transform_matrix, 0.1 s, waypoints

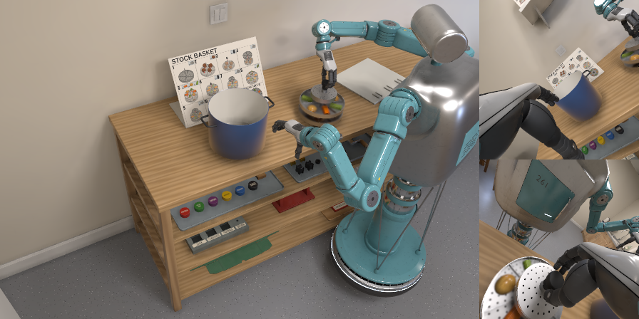R 465 31 1017, 0 0 -100, -85 53 0, 42, tips 15 18 124, 24 75 125, 6 75 125. L 292 520 1092, 34 -6 -94, -92 16 -34, 96, tips 15 12 123, 21 -106 124, 4 -106 125. Base. Camera -350 1477 2128, 47 -53 -70, -72 -69 3
right matrix: -0.526 -0.851 -0.004 0.465 -0.851 0.526 0.000 0.031 0.002 0.004 -1.000 1.017; gripper: 0.042; thumb: 0.015 0.018 0.124; index: 0.024 0.075 0.125; middle: 0.006 0.075 0.125
left matrix: -0.174 -0.925 0.338 0.292 -0.985 0.164 -0.060 0.520 0.000 -0.343 -0.939 1.092; gripper: 0.096; thumb: 0.015 0.012 0.123; index: 0.021 -0.106 0.124; middle: 0.004 -0.106 0.125
base: 0.000 0.000 0.000

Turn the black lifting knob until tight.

right matrix: -0.534 -0.845 0.000 0.466 -0.845 0.534 -0.004 0.032 0.003 -0.002 -1.000 1.016; gripper: 0.032; thumb: 0.015 0.023 0.124; index: 0.024 0.070 0.125; middle: 0.006 0.070 0.125
left matrix: -0.173 -0.927 0.333 0.293 -0.985 0.162 -0.060 0.520 0.002 -0.339 -0.941 1.092
